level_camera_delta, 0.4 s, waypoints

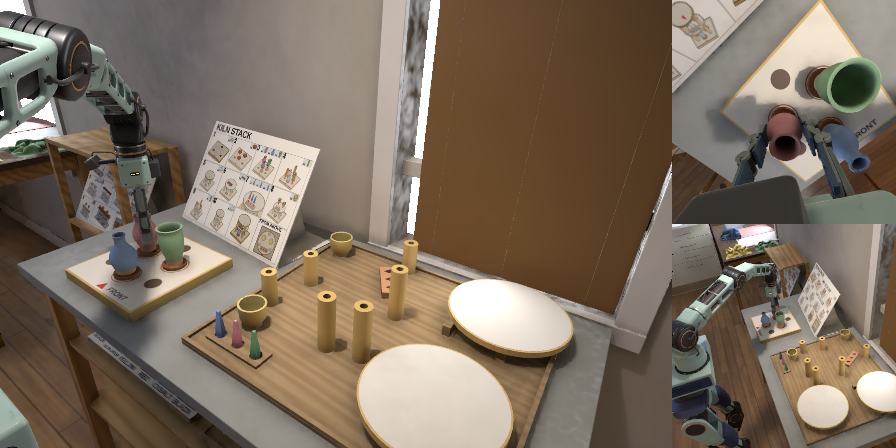R -437 454 889, 0 100 -1, 42 -1 -91, 53. Base. Camera 539, 1 44 90, 100 -2 0

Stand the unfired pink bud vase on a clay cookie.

R500500500501501500512 B499500500
